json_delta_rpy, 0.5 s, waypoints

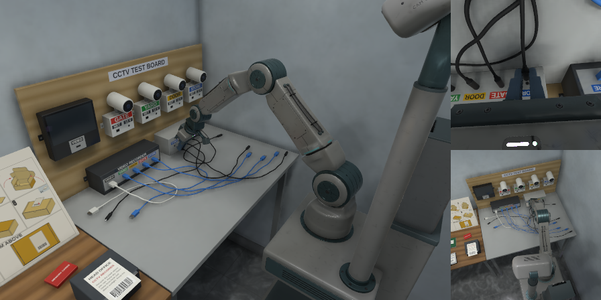R 741 -53 46, 51 1 -86, -3 100 0, 10. Base. Camera -84 785 717, 49 -71 -51, -81 -59 3

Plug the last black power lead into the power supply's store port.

{"arm": {"position": {"x": 20.0, "y": 0.5, "z": 1.8}, "grip": 0.00}, "base": {"forward": -0.1, "left": 0.0, "turn_left": 0.0}}
